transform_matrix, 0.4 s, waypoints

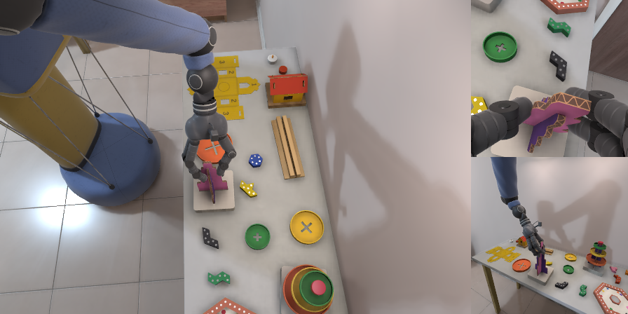R 764 -284 184, 16 -57 -80, -87 -46 15, 33, tips 0 -28 177, 15 23 177, -15 30 178. Base. Camera 930 -605 1038, -11 40 -91, 97 24 -2
matrix: 0.457 -0.874 0.164 0.764 -0.677 -0.461 -0.573 -0.284 0.577 0.151 -0.803 0.184; gripper: 0.033; thumb: 0.000 -0.028 0.177; index: 0.015 0.023 0.177; middle: -0.015 0.030 0.178
base: 0.000 0.000 0.000

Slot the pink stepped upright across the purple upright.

matrix: 0.459 -0.873 0.166 0.764 -0.674 -0.464 -0.575 -0.284 0.579 0.153 -0.801 0.176; gripper: 0.017; thumb: 0.000 -0.025 0.176; middle: -0.015 0.024 0.177
